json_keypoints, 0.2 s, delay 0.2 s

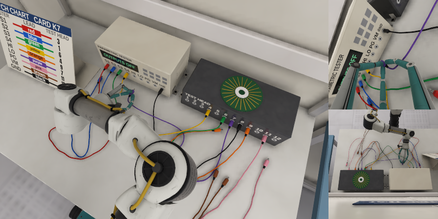R 682 38 56, 80 -9 -59, -59 6 -81, 6, tips 0 -6 197, 12 5 199, -9 4 199. Base. Camera 386 -288 724, 40 21 -89, 47 -88 0
{"arm": {"points": [585.8, 47.9, 127.0, 689.8, 36.7, 66.6, 674.3, 38.3, 45.4], "thumb": [0.0, -5.7, 197.4], "index": [12.2, 4.9, 198.8], "middle": [-9.1, 4.0, 198.8]}, "base": [0.0, 0.0, 0.000]}

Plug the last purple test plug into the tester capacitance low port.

{"arm": {"points": [635.6, 50.6, 133.7, 735.4, 36.5, 67.8, 723.2, 38.3, 52.0], "thumb": [0.0, 1.9, 194.4], "index": [-3.3, -1.9, 192.8], "middle": [6.2, -3.8, 192.8]}, "base": [0.0, 0.1, 0.000]}
